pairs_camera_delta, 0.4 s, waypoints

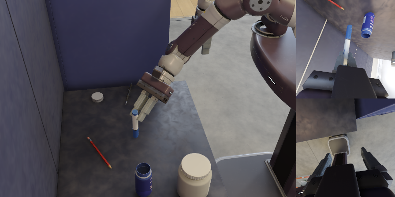R 207 -212 1287, 0 75 67, -15 -66 74, 94. L -31 50 989, -55 84 -3, 78 49 -39, 16. Camera 944, 0 -75 -66

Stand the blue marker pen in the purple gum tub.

R: position x=+0 y=+0 z=+0 rotation rx=+0.0 ry=+0.0 rz=+0.0 | L: position x=+22 y=+61 z=-58 rotation rx=-10.7 ry=+3.0 rz=+2.5 grip=-16
